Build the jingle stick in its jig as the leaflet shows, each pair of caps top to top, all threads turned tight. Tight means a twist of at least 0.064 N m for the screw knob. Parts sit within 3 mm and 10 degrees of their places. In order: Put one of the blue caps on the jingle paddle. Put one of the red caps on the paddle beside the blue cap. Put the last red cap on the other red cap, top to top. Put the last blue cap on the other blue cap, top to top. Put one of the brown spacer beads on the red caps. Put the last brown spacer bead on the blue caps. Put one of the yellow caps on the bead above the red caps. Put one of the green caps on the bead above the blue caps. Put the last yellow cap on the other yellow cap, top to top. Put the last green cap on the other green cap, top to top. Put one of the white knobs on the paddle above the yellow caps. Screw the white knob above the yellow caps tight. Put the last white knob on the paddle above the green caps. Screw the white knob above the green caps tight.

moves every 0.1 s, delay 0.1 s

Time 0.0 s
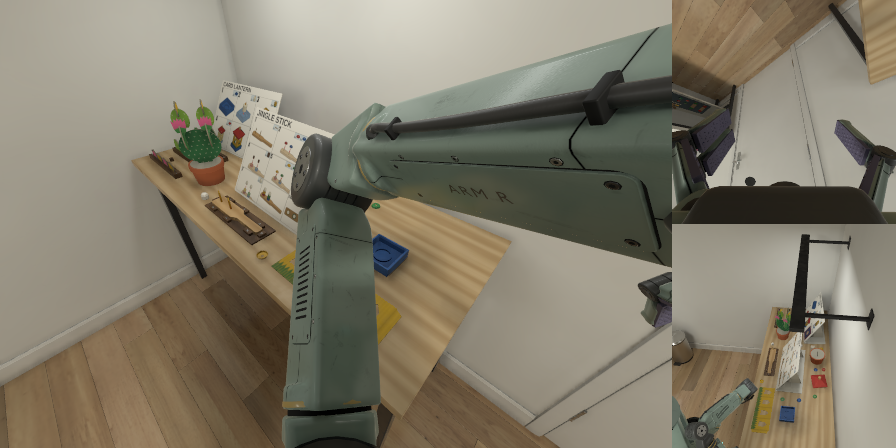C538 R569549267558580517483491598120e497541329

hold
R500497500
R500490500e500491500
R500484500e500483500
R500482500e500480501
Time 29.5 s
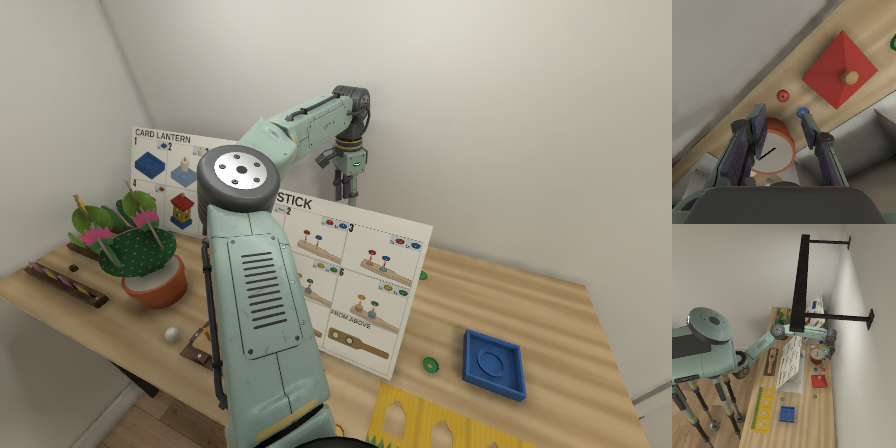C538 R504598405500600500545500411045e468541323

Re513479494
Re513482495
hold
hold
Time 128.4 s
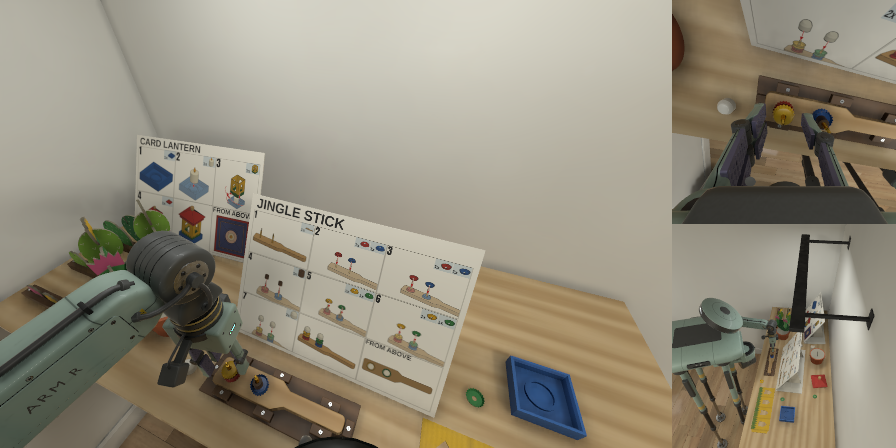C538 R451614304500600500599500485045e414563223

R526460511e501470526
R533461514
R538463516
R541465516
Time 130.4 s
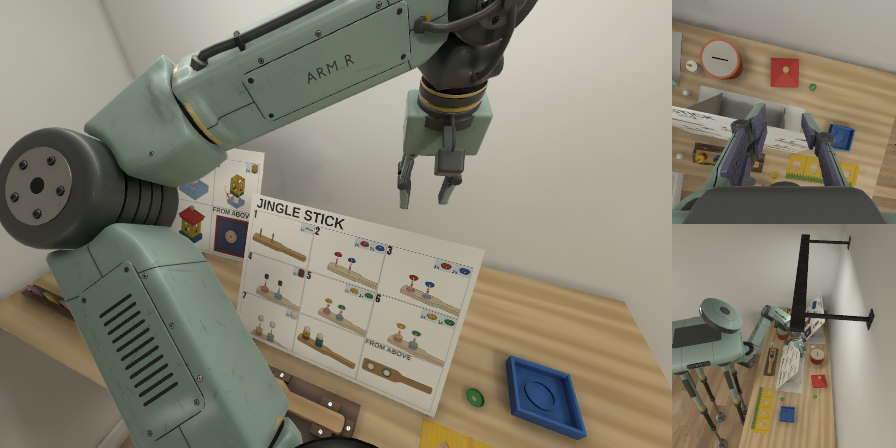C538 R537550341514593535598492483045e450532307

R550502522511501489500e527518531
R548512520507501491500e529521531
R544525518500501496500e530517527
R537537515493501501500
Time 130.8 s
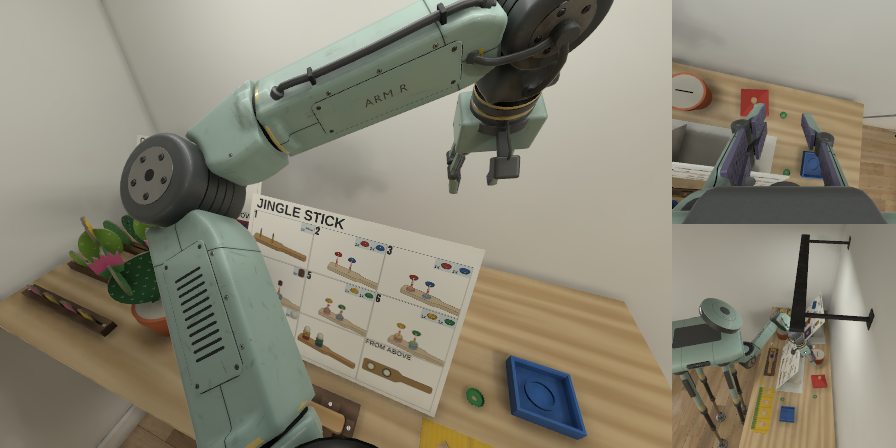C538 R555550349525585546596482481045e459537316

R528546511488501505500
R520552508485500508500
R512554505484500509500e524518516
R507554503484500510500e522518514
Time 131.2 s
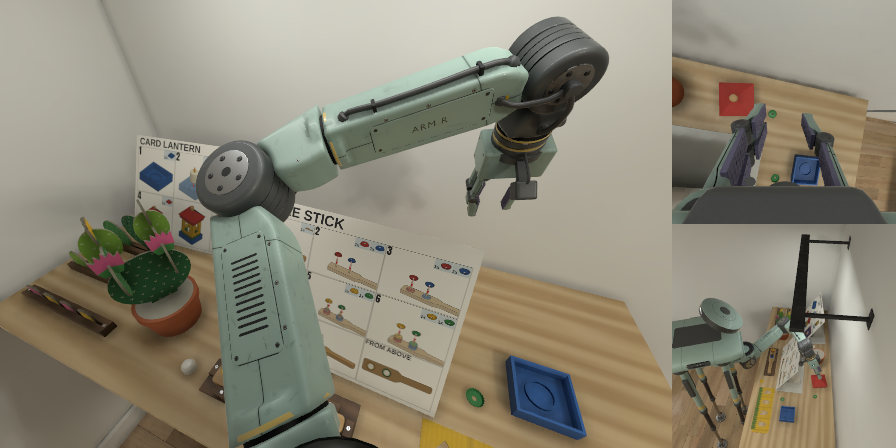C538 R568568354520592532597485483045e472543326

R503546501485500510500e520512510
R501538500485500511500e521507507
R500526499487500509500e520506506
R500516499490500507500e516506505
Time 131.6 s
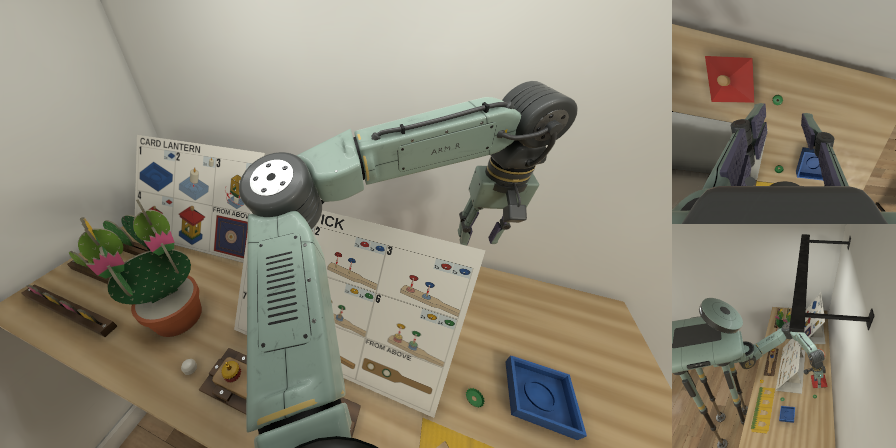C538 R570587354506599510599495485045e481549330

R499507500495500503500e508503503
R499503500498500501500
hold
hold
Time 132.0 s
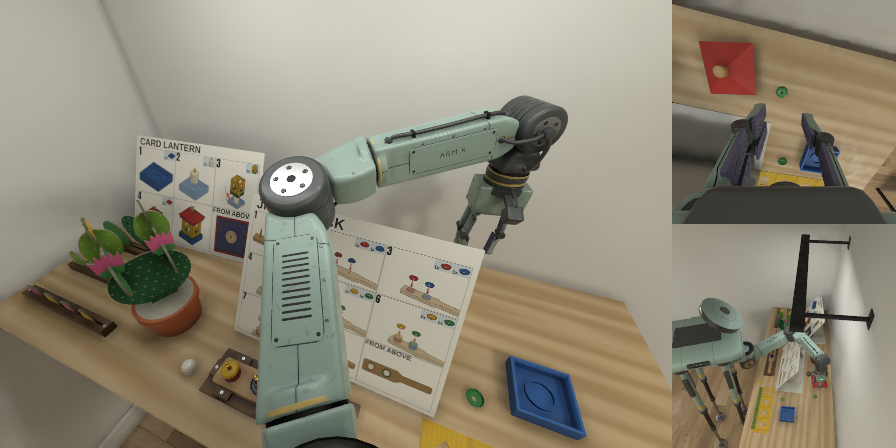C538 R570592354500600500599500485045e485551332

hold
Re499492497
Re498480492
R500500500e498471488
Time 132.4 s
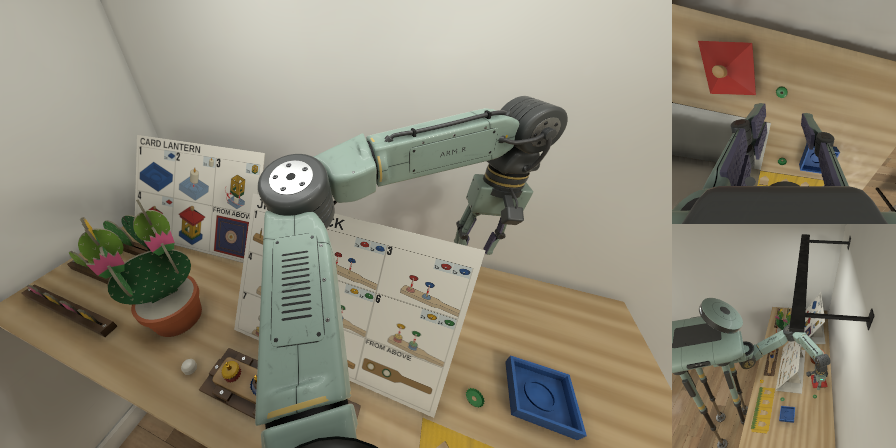C538 R570592354500600500599500485045e485550331

Re500468486
Re501468485
Re503469484
Re503475486
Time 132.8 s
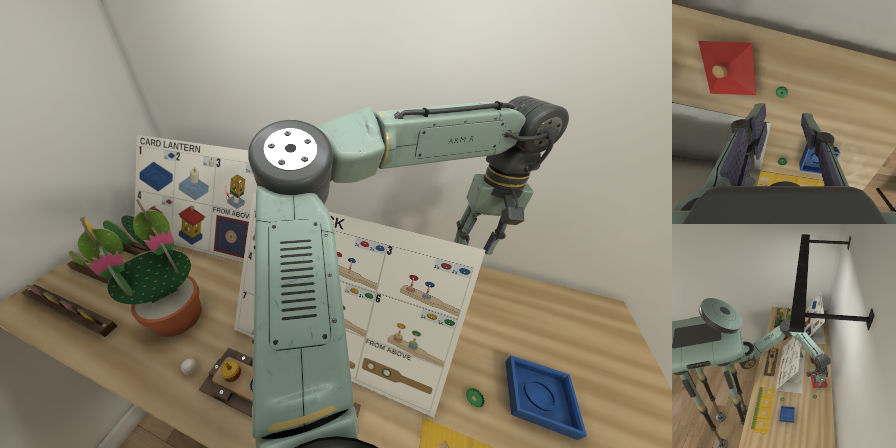C538 R570592354500600500599500485045e485534324

hold
hold
hold
R500516500e497514508
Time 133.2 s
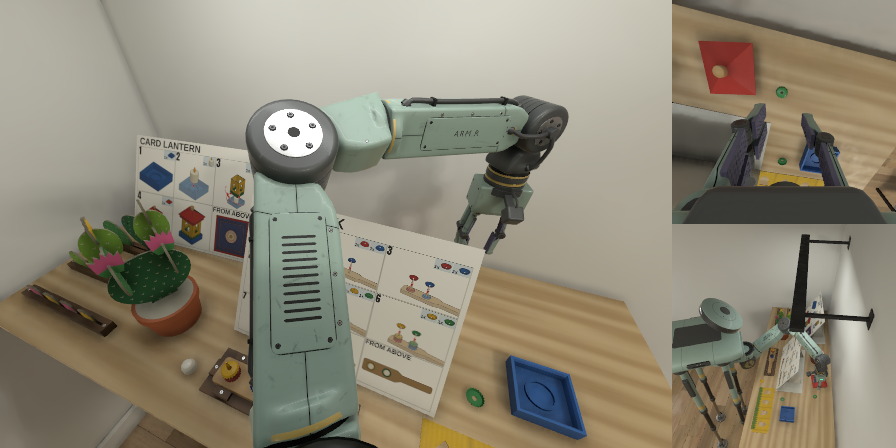C538 R570592354500600500599500485045e486530322

R500532499e495531517
R500541500e494543521
R500539500e494542518
R500538500e497534513
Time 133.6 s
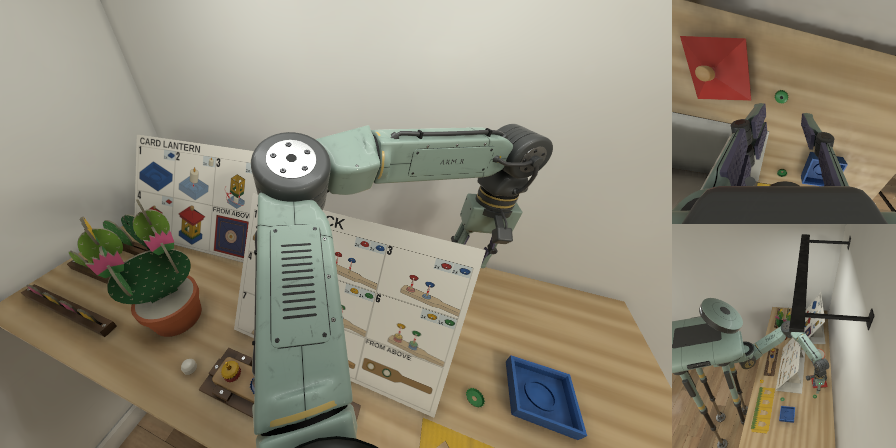C538 R570607354500600500599500485045e483545330

R500536500e499523508
R500525500
R500510500
R500502500
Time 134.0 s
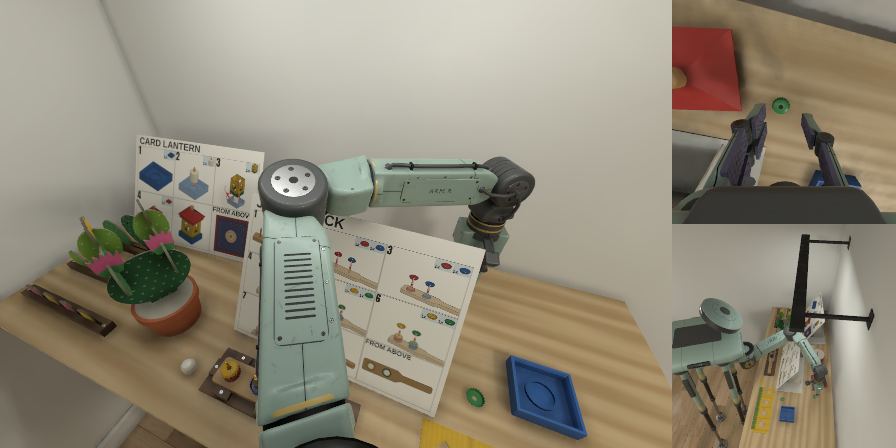C538 R570617354500600500599500485045e483552332

hold
R500500500
hold
hold
Re502486496
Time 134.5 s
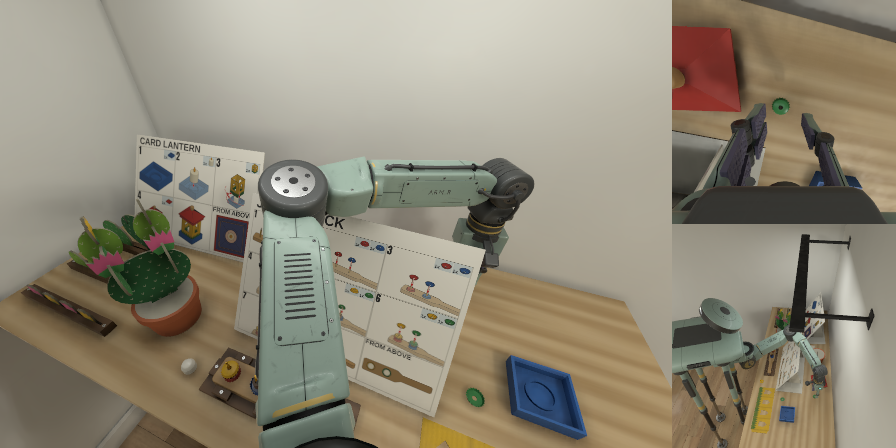C538 R570617354500600500599500485045e483552332

Re505472491
Re507467488
Re509468487
Re510469487
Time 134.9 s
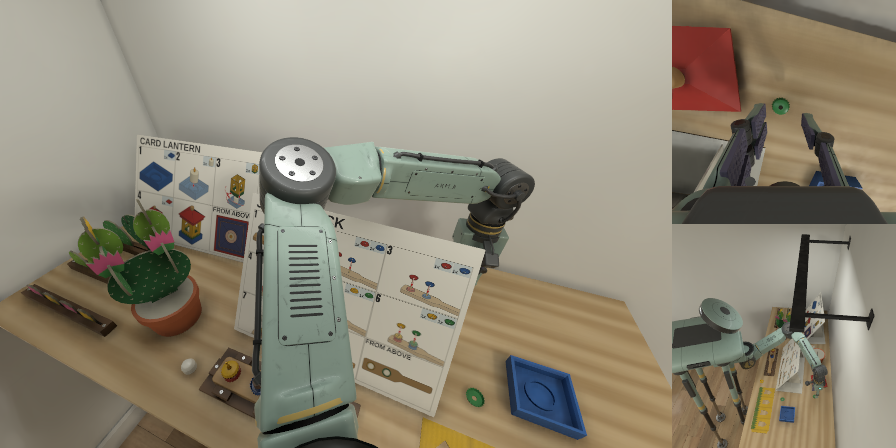C538 R570617354500600500599500485045e485543329

Re511472487
Re508481491
hold
hold
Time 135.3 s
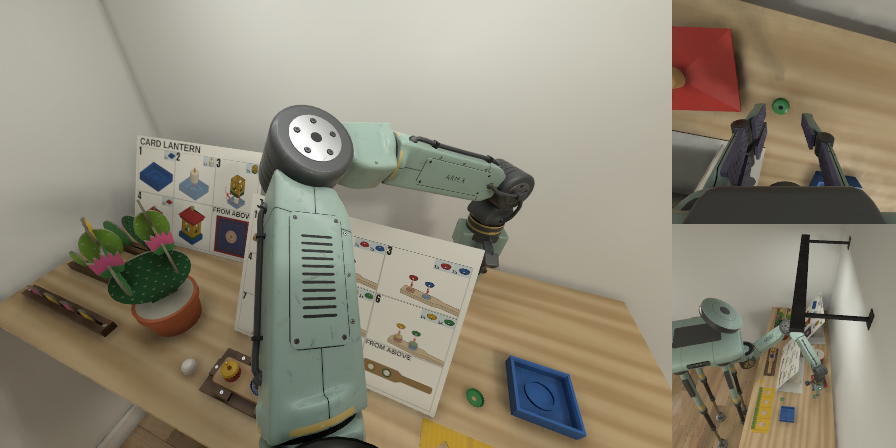C538 R570618354500600500599500485045e489532324

hold
hold
R499503500
R498508500e496510505
R497517500e493519509
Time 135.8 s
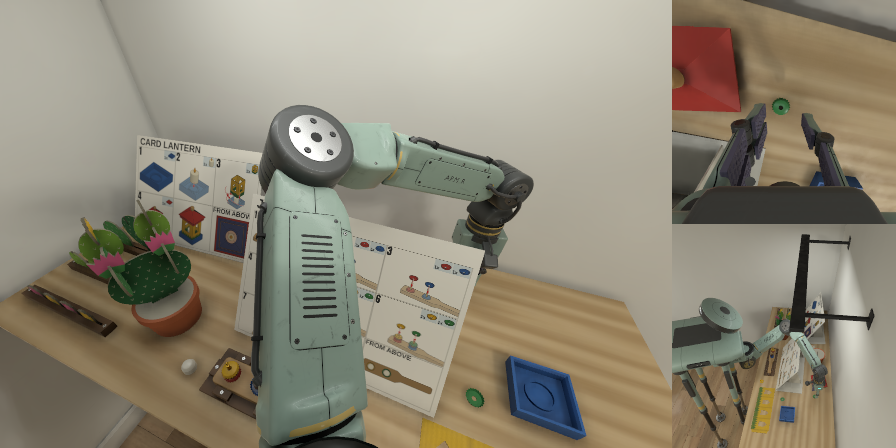C538 R570619354500600500599500485045e489532324

R497523500500500500496e493525512
R498522500e494526512
R499517501e494525511
R500511500e496520508
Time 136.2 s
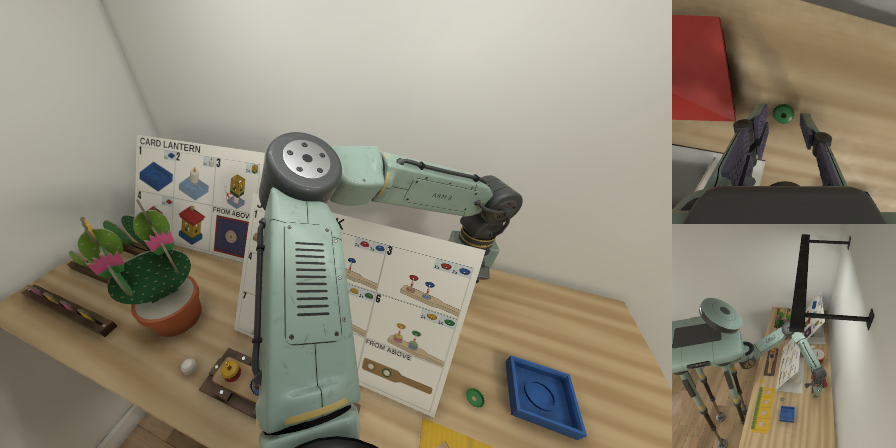C538 R569627354500600500599500485041e486541328

R500506500e497512504
Re499506502
hold
hold
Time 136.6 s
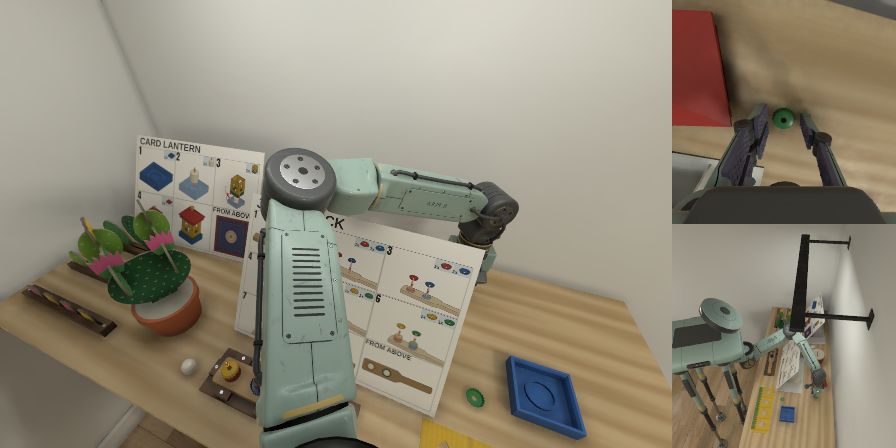C538 R569629354500600500599500485041e484547330

R500500500500500500482
hold
hold
hold
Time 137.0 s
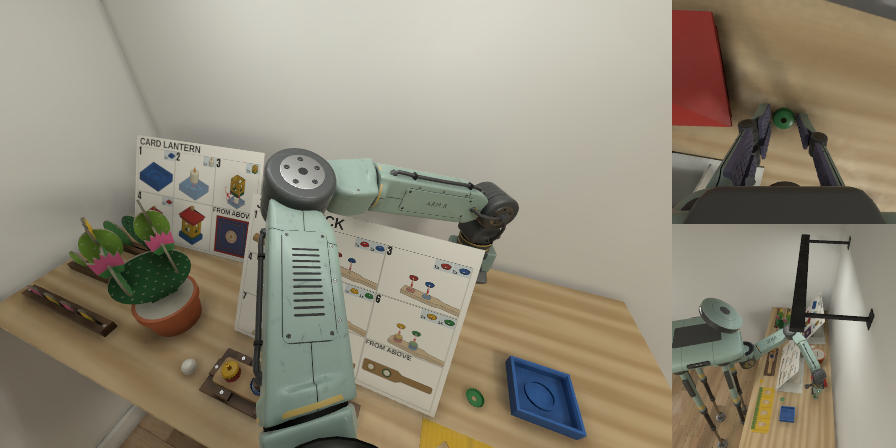C538 R569629354500600500599500485030e484547330

hold
hold
R500499500
R500491500502500499490e495503500
R499480501504500498500e489506500
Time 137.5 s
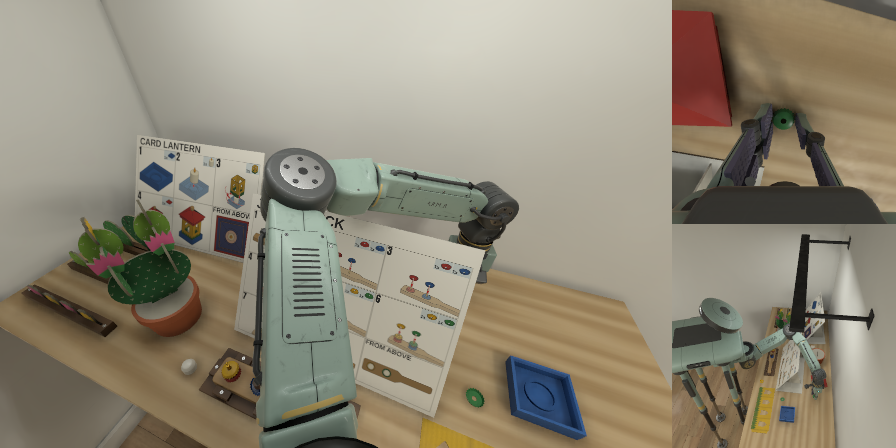C538 R569629354500600500599500485029e484547330

R498466502505500497500e483509500
R497455503507500496500e482509499
R495449504508500496500e483500496
R494447505508500496500e486497495
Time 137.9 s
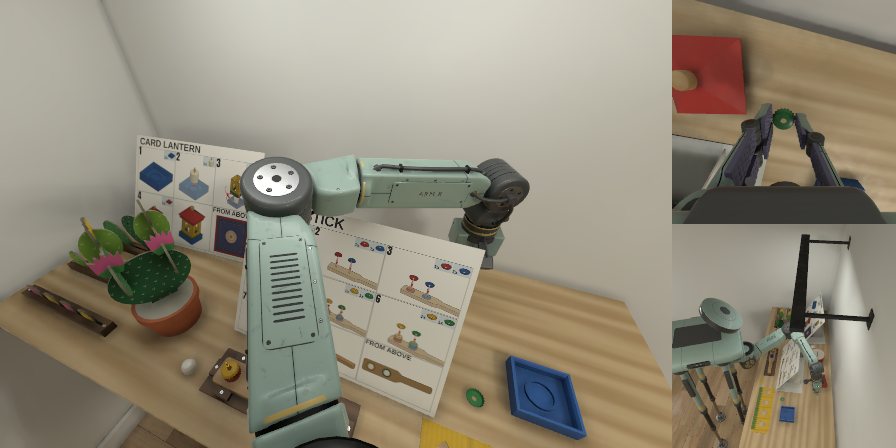C538 R568611355506599511599496485029e476550329

R495445505508500496500e488492494
R495446505508500496500e490488492
R495445505508500496500e493493495
R494447505508500496500
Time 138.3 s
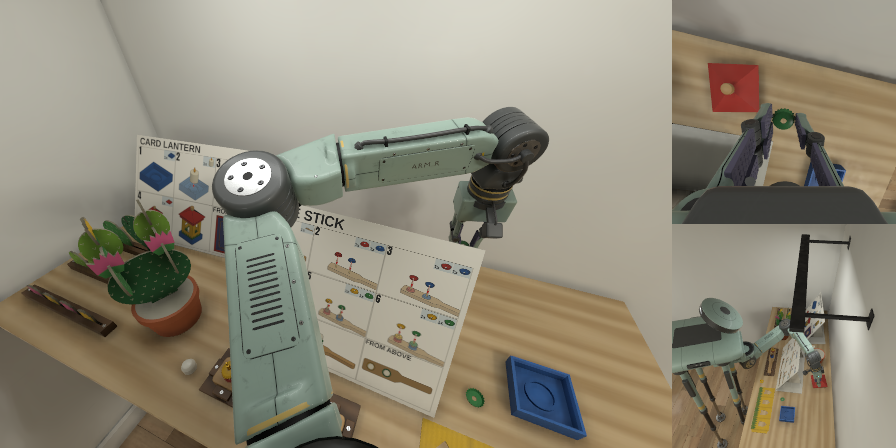C538 R566590357511597521598492484029e472547327

R494447506508500496500
R494446506508500497500
R495445505508500496500e496478488
R495447505508500496500e499485492
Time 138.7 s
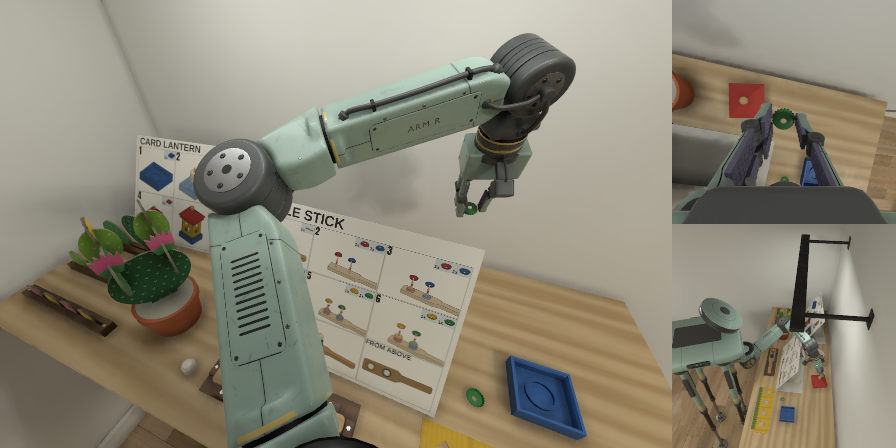C538 R563567359516593532598489483029e470542324

R494446506509500496500e502492497
R494447506509500496500e503490496
R494448506509500496500e501484491
R493448506508500496500e501481488
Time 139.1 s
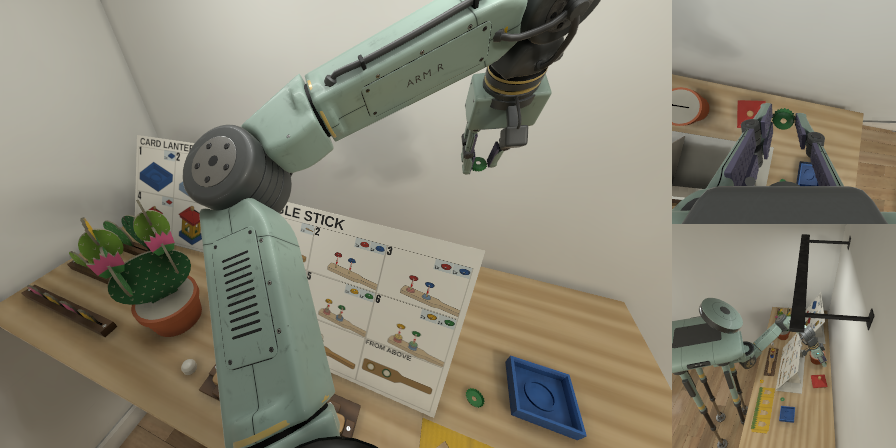C538 R560542362522587545597485481029e470534320

R493454506508500496500
R493463506509500496500
R493478506509500496500
R494494506508500496500e490511503
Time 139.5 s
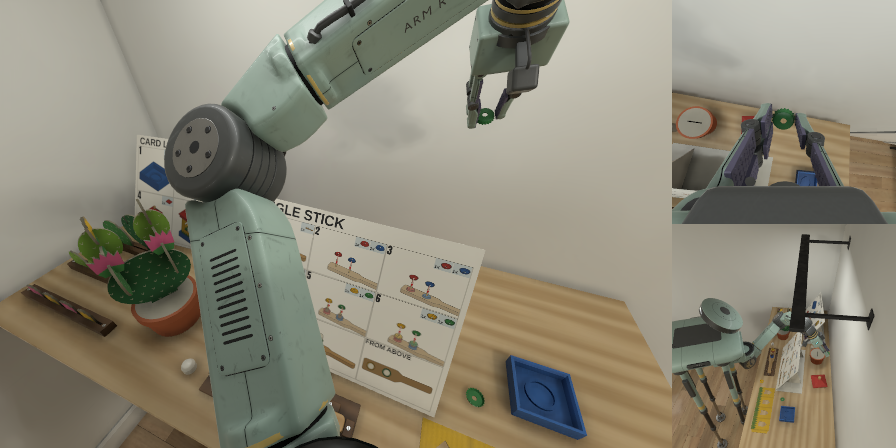C538 R558526364526580553596482479029e470530317

R495514506509499496500e486525510
R497529504509499496500
R498535502508500497500
R499533501507500497500
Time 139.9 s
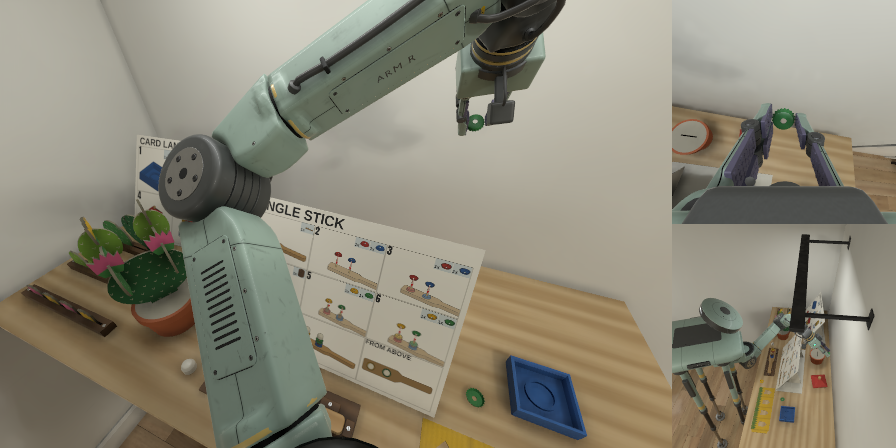C538 R556535366531570565595479477029e461541320

R500524501506500497500
R500516500505500498500
R500507500
R500502500
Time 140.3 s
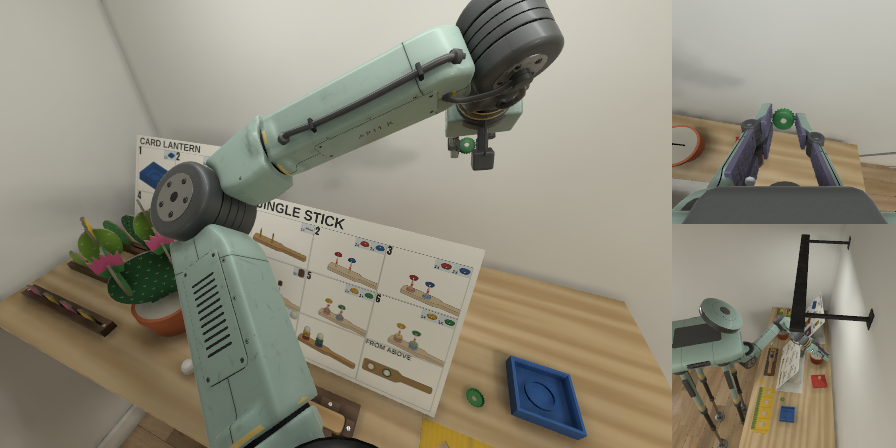C538 R556543366532564569595478476029e457547320

hold
hold
hold
B495504504
B485512511
